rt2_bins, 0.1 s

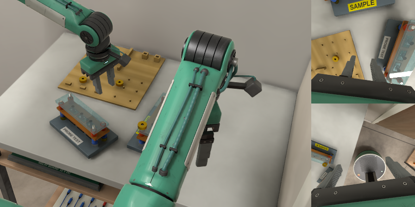R 578 11 301, 0 0 -100, 0 -100 0, 110. L 416 415 112, 9 6 -99, -80 -59 -11, 38. Base. Camera 384 -530 917, 14 72 -68, 99 -15 5

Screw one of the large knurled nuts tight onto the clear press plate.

0 128 128 128 128 128 128 0 137 147 123 126 132 128 167 128 128 128
